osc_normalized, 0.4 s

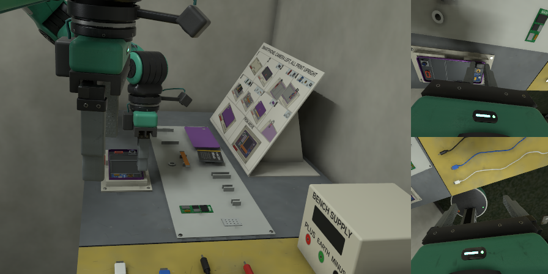R 436 -245 262, 0 0 -100, 0 -100 0, 110. L 467 194 45, 1 -12 -99, 12 -99 12, 21. Base. Camera 496 -703 451, 11 93 -35, 99 -8 10

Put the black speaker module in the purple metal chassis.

[0.000, 0.000, 0.000, 0.000, 0.000, 0.000, -1.00, -0.050, -0.018, -0.050, -0.004, -0.003, 0.023, 0.65, 0.000, 0.000, 0.000]
